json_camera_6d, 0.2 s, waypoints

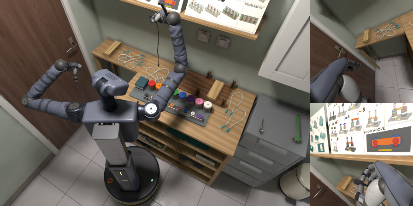R -21 -517 1258, -76 12 64, 34 -77 54, 2, tips 18 34 106, 20 57 108, 7 45 62, -10 43 55, -22 42 50. L -550 -201 1457, 3 58 81, 0 81 -58, 96, tips 15 12 123, 21 -106 124, 4 -106 125, -13 -107 122, -28 -104 102. Base. Camera 2204, -3 -58 -81
{"right": {"position": [-0.021, -0.517, 1.258], "rotation": [-0.557, -0.628, -0.543, 0.340, -0.769, 0.541], "gripper": 0.002, "thumb": [0.018, 0.034, 0.106], "index": [0.020, 0.057, 0.108], "middle": [0.007, 0.045, 0.062], "ring": [-0.010, 0.043, 0.055], "little": [-0.022, 0.042, 0.050]}, "left": {"position": [-0.550, -0.201, 1.457], "rotation": [1.000, -0.015, -0.022, -0.001, 0.814, -0.581], "gripper": 0.096, "thumb": [0.015, 0.012, 0.123], "index": [0.021, -0.106, 0.124], "middle": [0.004, -0.106, 0.125], "ring": [-0.013, -0.107, 0.122], "little": [-0.028, -0.104, 0.102]}, "base": [0.000, 0.000, 0.000]}

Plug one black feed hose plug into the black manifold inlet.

{"right": {"position": [-0.021, -0.517, 1.258], "rotation": [-0.557, -0.628, -0.543, 0.340, -0.769, 0.541], "gripper": 0.000, "thumb": [0.019, 0.041, 0.103], "index": [0.020, 0.050, 0.104], "middle": [0.007, 0.045, 0.062], "ring": [-0.010, 0.043, 0.055], "little": [-0.021, 0.041, 0.051]}, "left": {"position": [-0.550, -0.201, 1.457], "rotation": [1.000, -0.015, -0.022, 0.000, 0.814, -0.581], "gripper": 0.096, "thumb": [0.015, 0.012, 0.123], "index": [0.021, -0.106, 0.124], "middle": [0.004, -0.106, 0.125], "ring": [-0.013, -0.107, 0.122], "little": [-0.028, -0.104, 0.102]}, "base": [0.000, 0.000, 0.000]}
